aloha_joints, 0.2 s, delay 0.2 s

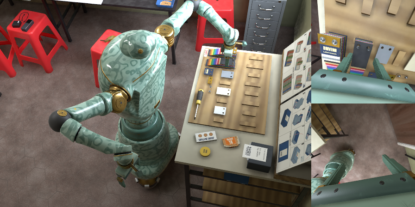R joints 35 126 -32 124 140 -83 36, 317 -473 228, 0 0 -100, 0 -100 0, 110. L joints 95 93 -100 113 111 -90 -116, 369 482 67, 0 0 -100, 29 -96 0, 62. Torso joints 260. Base. Camera 871 -901 1701, -36 45 -82, 85 51 -9
[1.664, 1.625, -1.750, 1.976, 1.930, -1.566, -2.024, 0.56, 0.616, 2.191, -0.566, 2.161, 2.442, -1.455, 0.627, 1.00, 0.260, 0.000, 0.000, 0.000]

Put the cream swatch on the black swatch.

[1.777, 1.441, -1.864, 2.067, 1.909, -1.579, -1.741, 0.51, 0.616, 2.191, -0.566, 2.161, 2.442, -1.455, 0.627, 1.00, 0.260, 0.000, 0.000, 0.000]
